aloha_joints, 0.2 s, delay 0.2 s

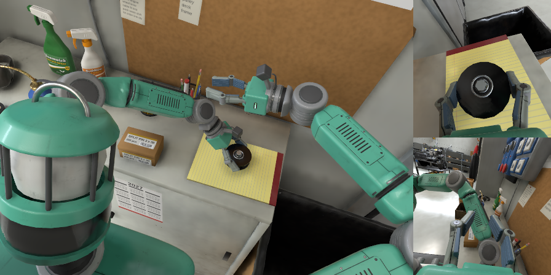R joints 131 52 63 106 9 -40 103, 477 -119 1377, 5 98 -17, 100 -5 -1, 31. L joints 110 -14 48 63 5 -32 108, 532 -234 1058, -4 -72 -69, -100 5 0, 86. Torso joints 402. Base. Camera -45 -204 1863, 60 9 -79, 29 -95 11
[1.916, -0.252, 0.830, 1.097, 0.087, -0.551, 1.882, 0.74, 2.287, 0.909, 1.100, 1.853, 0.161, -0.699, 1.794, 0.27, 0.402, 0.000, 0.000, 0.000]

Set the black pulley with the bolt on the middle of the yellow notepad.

[1.854, -0.258, 0.822, 1.081, 0.072, -0.521, 1.855, 0.62, 2.287, 0.909, 1.101, 1.854, 0.161, -0.698, 1.794, 0.27, 0.402, 0.000, 0.000, 0.000]
